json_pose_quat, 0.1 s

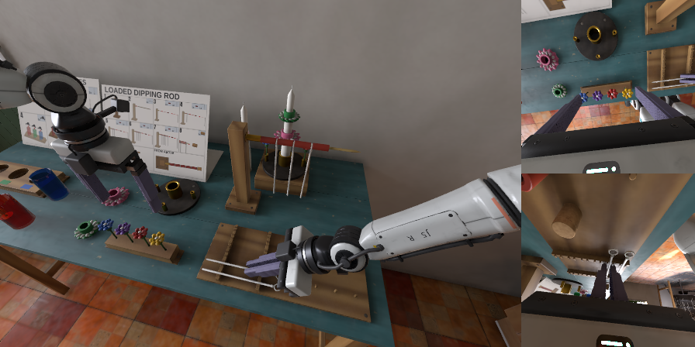R 367 89 19, 1 71 -71, -100 1 0, 8. L 395 383 170, 0 0 -100, 0 -100 0, 128. Base. Camera 151 18 553, 71 16 -68, 22 -98 0
{"right": {"position": [0.367, 0.089, 0.019], "rotation": [0.272, -0.651, 0.655, 0.269], "gripper": 0.008}, "left": {"position": [0.395, 0.383, 0.170], "rotation": [0.000, -1.000, -0.001, 0.000], "gripper": 0.128}, "base": [0.000, 0.000, 0.000]}

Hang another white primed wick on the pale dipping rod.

{"right": {"gripper": 0.000}}
